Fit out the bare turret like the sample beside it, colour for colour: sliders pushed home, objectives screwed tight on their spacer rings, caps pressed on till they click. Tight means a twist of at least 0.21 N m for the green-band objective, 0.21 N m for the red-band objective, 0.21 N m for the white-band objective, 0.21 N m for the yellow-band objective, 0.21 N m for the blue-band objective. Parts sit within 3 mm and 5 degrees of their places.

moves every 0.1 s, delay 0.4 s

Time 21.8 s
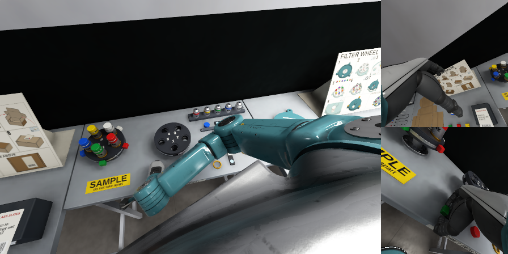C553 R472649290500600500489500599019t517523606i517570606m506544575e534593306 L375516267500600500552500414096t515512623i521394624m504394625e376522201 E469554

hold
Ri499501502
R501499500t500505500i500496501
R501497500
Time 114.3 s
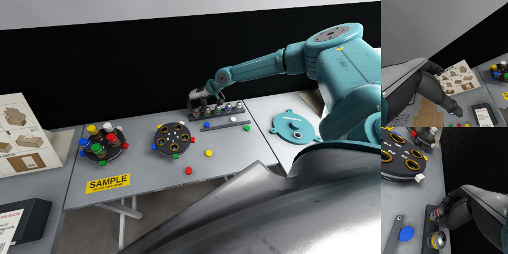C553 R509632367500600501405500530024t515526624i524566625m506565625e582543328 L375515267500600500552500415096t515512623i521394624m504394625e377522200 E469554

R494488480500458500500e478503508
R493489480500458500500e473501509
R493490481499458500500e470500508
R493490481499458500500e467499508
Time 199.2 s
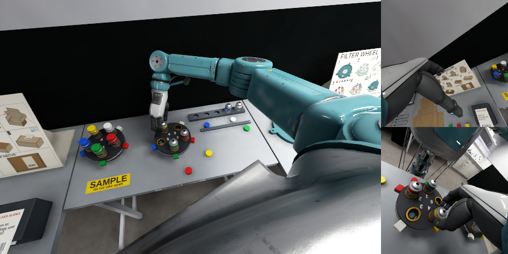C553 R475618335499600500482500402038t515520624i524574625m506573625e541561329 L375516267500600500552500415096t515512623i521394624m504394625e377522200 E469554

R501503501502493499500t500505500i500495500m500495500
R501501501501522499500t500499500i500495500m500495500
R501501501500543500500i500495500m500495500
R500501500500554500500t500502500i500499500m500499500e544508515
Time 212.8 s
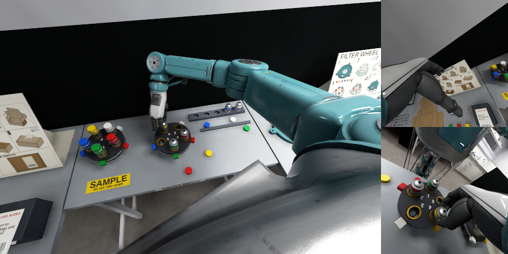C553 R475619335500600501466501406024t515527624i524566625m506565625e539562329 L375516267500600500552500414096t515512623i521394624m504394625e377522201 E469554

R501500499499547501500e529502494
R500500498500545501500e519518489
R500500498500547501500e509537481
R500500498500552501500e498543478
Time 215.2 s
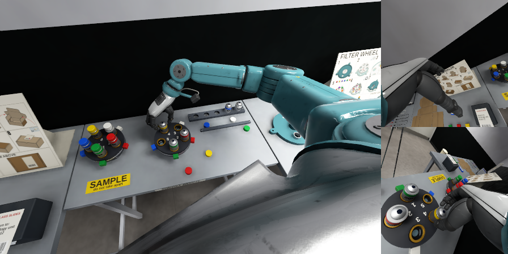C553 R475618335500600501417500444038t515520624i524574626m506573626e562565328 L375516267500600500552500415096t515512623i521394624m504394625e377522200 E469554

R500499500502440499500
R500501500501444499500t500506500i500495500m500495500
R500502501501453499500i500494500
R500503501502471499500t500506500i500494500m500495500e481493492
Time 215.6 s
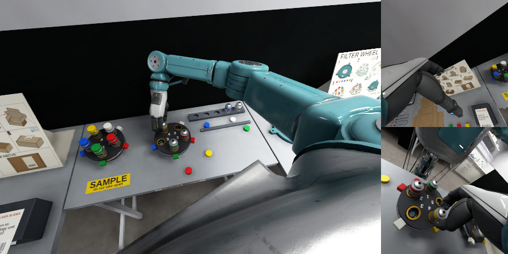C553 R475618335498600499489499401038t515520624i524574626m506573626e539562328 L375516267500600500552500415096t515512623i521394624m504394625e377522200 E469554

R501502500502500499500t500502500i500494500m500494500
R501501500501526499500t500499500i500494500m500495500
R501501501500543499500i500499500m500494500
R500501501500551500500t501508499i499497499m500498499
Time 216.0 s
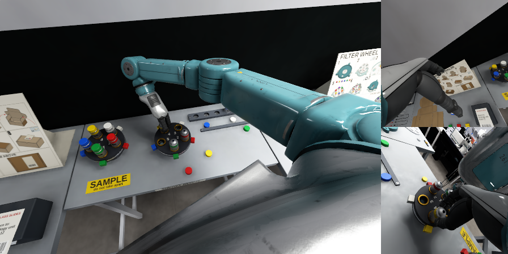C553 R475618335499600499559500419030t515524625i524569626m506569626e519558323 L375516267500600500552500415096t515512623i521394624m504394625e377522201 E469554

R500501501500554501500t502516496i499494498m500494497e553510515
R500500501500555501500t502523493i498489496m500491495
R501500501499555500500m500490495
R501499500499555501500t503521494i498488497m499489496
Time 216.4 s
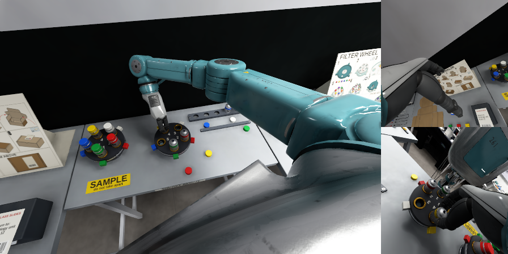C553 R475619335500600500521500402028t514523625i524566626m506566626e523559325 L375516267500600500552500414096t515512623i521394624m504394625e376522200 E469554

R500499500500555501500e554501500
R500499500500554501500
R501499500500551501500t504521494
R501500499500548501500e528512490
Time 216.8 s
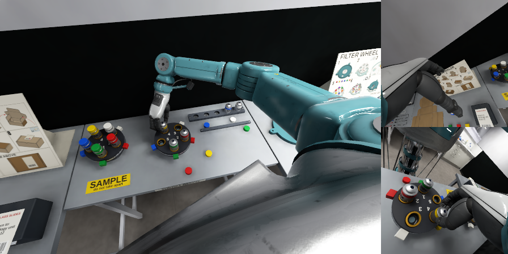C553 R475619335501600500444501417024t514527624i524566625m507566625e546563329 L375516267500600500552500414096t515512623i521394624m504394625e377522200 E469554

R500500499500547501500e517530483
R500500499500549501500e507539479
R500500500500552501500
R500499500500553501500t504518495i499490497m500490496
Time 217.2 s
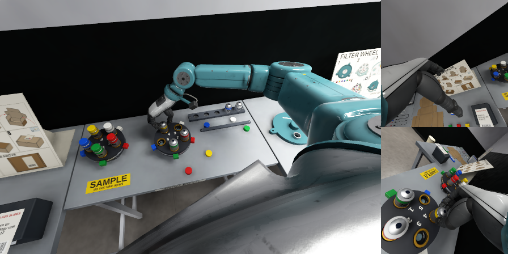C553 R475619335501600501404501472024t514527624i524565626m506566626e566563329 L375516267500600500552500414096t515512623i521394624m504394625e377522200 E469554

R500499500501548500500t501507499i499496499m500496499
R500499500501538500500t499500500i499500500m500501500
R500497499501512500500t500499500i500501500
R500496499501483500500t500499500i500502500m500502500
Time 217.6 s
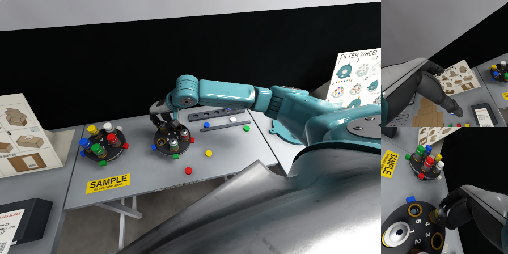C553 R475619335500600499410500543024t514527624i524565626m506566626e569576321 L375516267500600500552500414096t515512623i521394624m504394625e377522200 E469554

R501497500501461500500t500498500i500502500m500502500
R501499500500449499500t500496500i500505500m500504500
R500499500500446500500t501495500i500507499m500506499e513472514
R499499500500448501500t501497500e503471516
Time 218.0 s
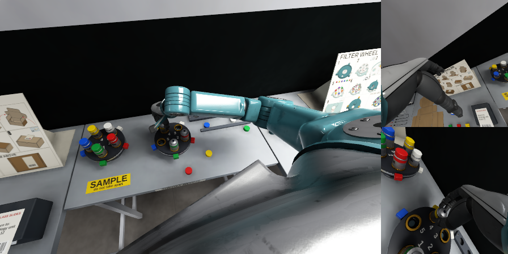C553 R475619335500600500440500580027t513525624i524567626m506567626e562583318 L375516267500600500552500415096t515512623i521394624m504394625e377522200 E469554

R500500501500450501500i500502500m500502500e491472516
R500500502500451500500
R499499501500452500500i500499500
R499499500499449500500
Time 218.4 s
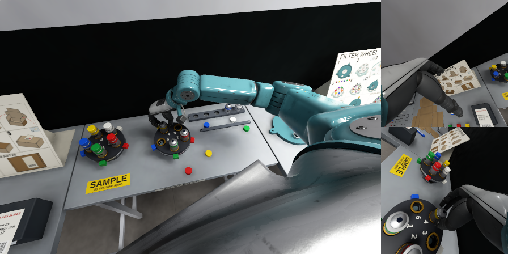C553 R475618334501600500401500516037t514521624i524573626m506573626e570574323 L375516267500600500552500415096t515512623i521394624m504394625e377522200 E469554

R499500500500444500500t501500500
R499500500500441500500
R500500499501441499500t501502500i500498500m501497499
R500501499501448499500t500505500i500495500m501494499
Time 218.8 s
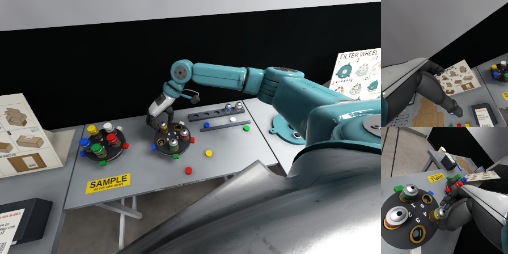C553 R475618335500600501415500447038t514520624i524574626m506574626e563566328 L375516267500600500552500415096t515512623i521394624m504394625e376522200 E469554

R500503500501458499500t500505500
R500503501501475499500t500505500i500495500m500495500
Rt500499500i500495500m500496500
R501501500i500495500m500496500
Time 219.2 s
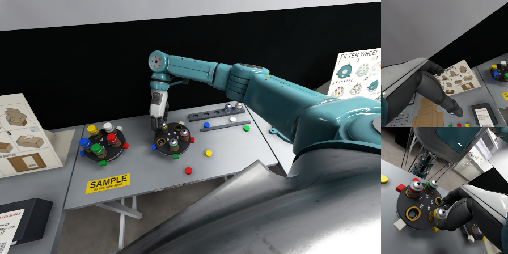C553 R475618335499600500475500403038t515520624i524573625m506573626e540564328 L375516267500600500552500415096t515512623i521394624m504394625e377522200 E469554

R501501500501501499500t500503500i499499500m500499500
Rt501512498i499496499m499496499
Rt501520495i499493497m499493497
Rt502522494i499490497m499491496
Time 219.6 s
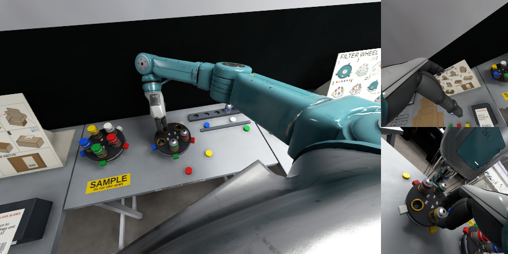C553 R475619335499600500515500401028t515524625i524567626m507567625e528562326 L375516267500600500552500415096t515512623i521394624m504394625e377522200 E469554

Rt502520494
R500500500500501500500t502523493i498488497m500488496
R500500500500508500500t504533487i497483494m500484493e508498503
R501500500500516500500t504535486i497482494m500483493
R501500500500521500500i497482494
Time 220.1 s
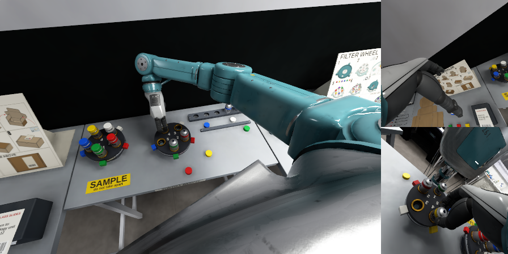C553 R475619335500600500514500401025t515526624i524566625m506566625e528562326 L375516267500600500552500414096t515512623i521394624m504394625e377522200 E469554

R500500500500523500500
R500500500500523500500
R500500500499523501500
R501500500499523501500
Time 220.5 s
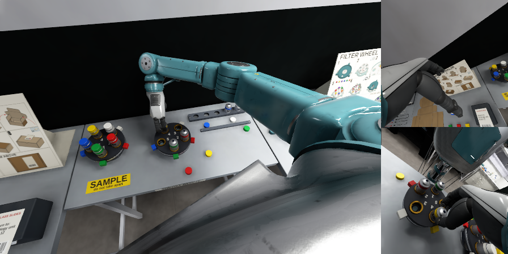C553 R475619335500600501498501400023t514527624i524565625m506565625e531562327 L375516267500600500552500415096t515512623i521394624m504394625e377522200 E469554

R501500500500522500500
R500500500500522500500e524502502
R500500500500523500500t507535485m499482492
R500500500500523500500
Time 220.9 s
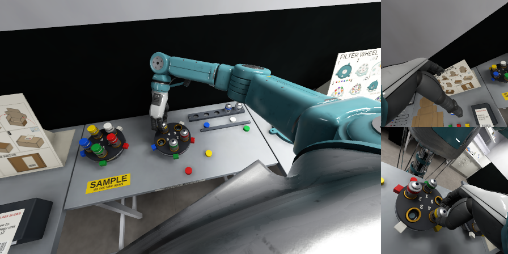C553 R475619335500600500469500405023t514527624i524565625m507565625e541565328 L375516267500600500552500414096t515512623i521394624m504394625e377522200 E469554

R500500500500522501500
R500500500500522501500
R500500500499522500500
R500500500499523500500
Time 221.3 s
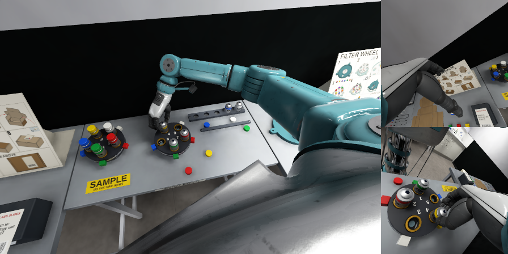C553 R475619335500600501435501424023t514527624i524565625m507565625e551566329 L375516267500600500552500414096t515512623i521394624m504394625e377522200 E469554

R500500499500523500500
R500500499500523500500
R500500500500522500500e514496499
R500500500500523501500
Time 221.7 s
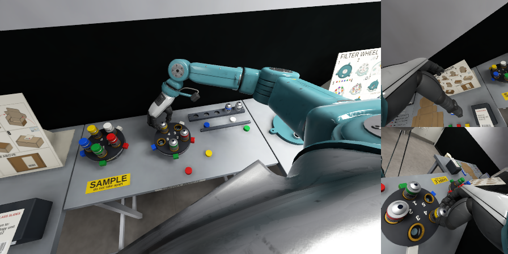C553 R475619335500600500414500449023t514527624i524565625m507565625e560567328 L375516267500600500552500414096t515512623i521394624m504394625e377522201 E469554

R500500501500523501500t510535486
R500500501500523500500
R500499501500523500500t513535486
R500499501499519500500
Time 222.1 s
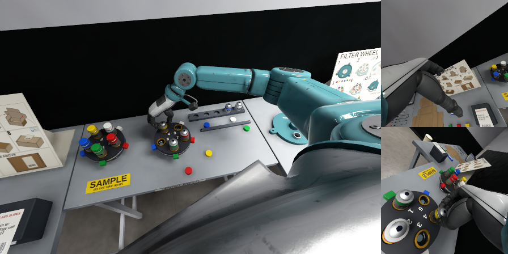C553 R475619335500600500403500476023t511527624i524565625m507566625e567566327 L375516267500600500552500414096t515512623i521394624m504394625e377522201 E469554

R500499501500513500500t515535485m498481491
R500500501500509500500
R500499500500508500500
R500500500500499500500t516535485i496483493
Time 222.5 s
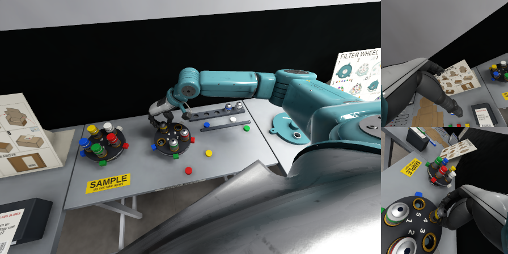C553 R475619335499600500401499512022t509527624i524564625m507566625e570567326 L375516267500600500552500415096t515512623i521394624m504394625e377522200 E469554

hold
Rt517536485
hold
hold
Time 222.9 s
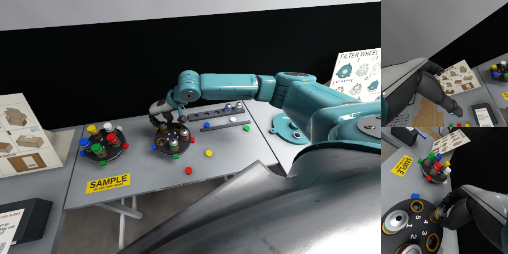C553 R475619335499600500403499523022t509528624i525564625m507566625e571568325 L375516267500600500552500415096t515512623i521394624m504394625e377522200 E469554

R500499500t513528490i498486495m499486494
Rt505510498i499495499m500495498
R500498500t499500500i500501500m500501500
R500496500
R500489500t500500499
R501482503t500499500i500501500m500501500
R504482517t501495500i500504500m500504500
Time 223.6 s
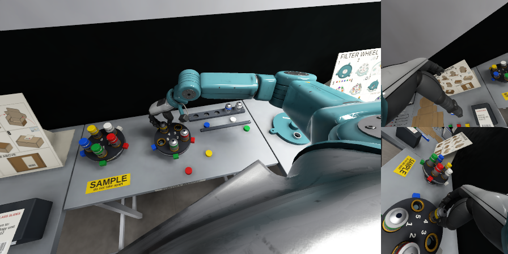C553 R475619335499600500402499519024t510526624i524565625m507566625e571568326 L375516267500600500552500415096t515512623i521394624m504394625e377522200 E469554

R510487532500501500500t503492500i500508500m500508500
R524494537500502500500t504494500m500506500
R538499535500502500500
R546503530500502500500t502500500
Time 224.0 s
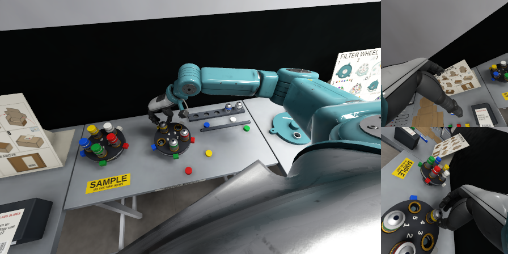C553 R475613336499600500402499520027t510525624i524567625m507568625e571566326 L375516267500600500552500414096t515512623i521394624m504394625e377522201 E469554

R548506527500503500500
R549508524500503499500t501500500
R550509523500502499500
R550510521500502500500
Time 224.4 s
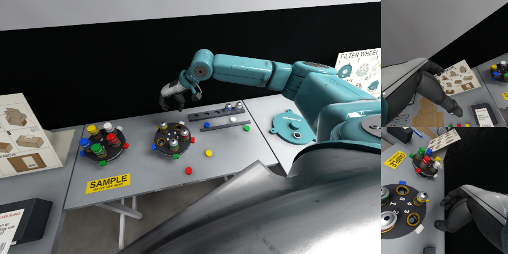C553 R487611351499600500402499522040t514519624i524574625m507574625e578562326 L375516267500600500552500414096t515512623i521394624m504394625e377522200 E469554

R551510520500503500500
R551511518
R551512518500502500500
R551513517500502500500
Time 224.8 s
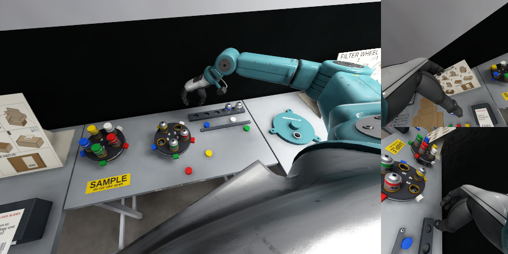C553 R508614361500600501403500525040t515519624i524574625m507574625e591558321 L375516267500600500552500414096t515512623i521394624m504394625e377522200 E469554

R550513517500502499500e512493491
R544514514500502499500e508494494
R536513511
R524510507500501500500
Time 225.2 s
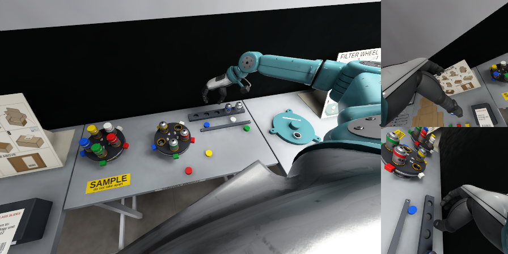C553 R528619368499600500404499528040t515519624i524574625m507574625e601555315 L375516267500600500552500414096t515512623i521394624m504394625e377522200 E469554

R514507504
R507505502
R503503501
hold
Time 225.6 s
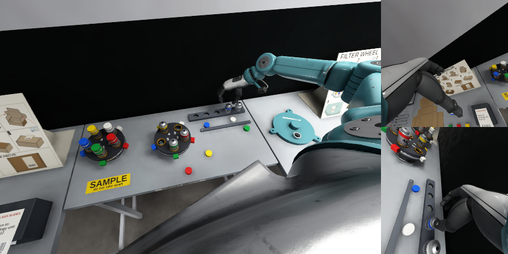C553 R547624374500600500405500531040t515519624i524574625m507574625e605553312 L375516267500600500552500414096t515512623i521394624m504394625e377522200 E469554

hold
hold
hold
hold
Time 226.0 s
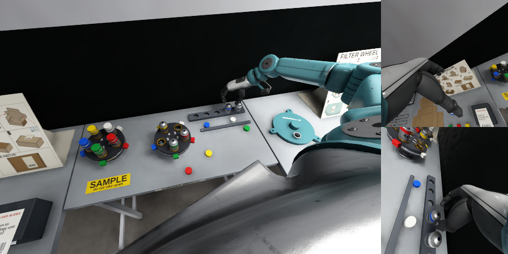C553 R551627376500600500405500532040t515519624i524574625m507574625e605553312 L375516267500600500552500415096t515512623i521394624m504394625e377522200 E469554

R499509501499500499500
R498517502t500502500i500498500m500497500
R498521501t500504500i500495500m500495500
R500519501m500495500
R500511500t500504500i500496500m500495500
Rt500503500i500496500m500495500
Rt500503500i500496500m500495500
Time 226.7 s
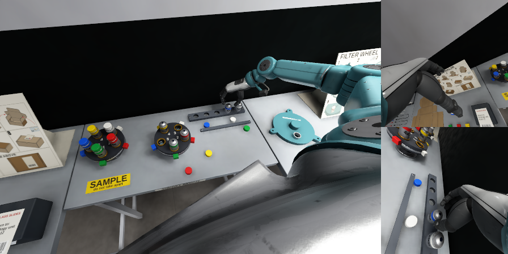C553 R550630376500600499405501531040t515519624i524574625m507574625e603556313 L375516267500600500552500415096t515512623i521394624m504394625e377522201 E469554

Rt500503500i500496500m499500500
Rt500499500i500495500
Rt500503500i499499500m500497499
Rt501511498i499496499m500493498
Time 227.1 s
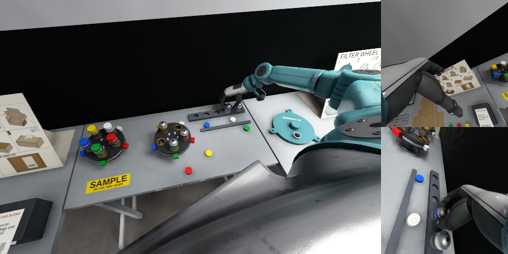C553 R550635376500600499405501532029t515524624i524568625m507568625e601558313 L375516267500600500552500415096t515512623i521394624m504394625e377522200 E469554

Rt501512497i499496498m500493498
Rt501513497i499494498m500493498
Rt501513497
R500499500i499493498
R500490500m500493497
R498479499500497500500
R489474492500486500500
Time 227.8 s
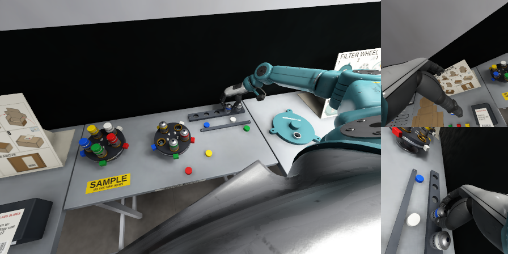C553 R550635376501600500405501532025t515526624i524565625m506566625e602558313 L375516267500600500552500414096t515512623i521394624m504394625e377522200 E469554

R478475484500474500500t501514496m499492497
R469478478500466500500t501516495i499493498
R466479476500461500500t502519495i499492498m499491497
R465480475500459500500i498491497m500490496e475504518
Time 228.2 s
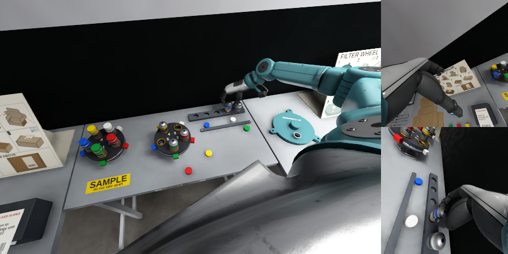C553 R549630375501600500404501527025t515526624i524565625m507566625e603556313 L375516267500600500552500415096t515512623i521394624m504394625e376522200 E469554

R465481475500459500500e471503519
R464482474499459500500e466504519
R464483474499458500500e462505518
R465485475500458500500e459503518
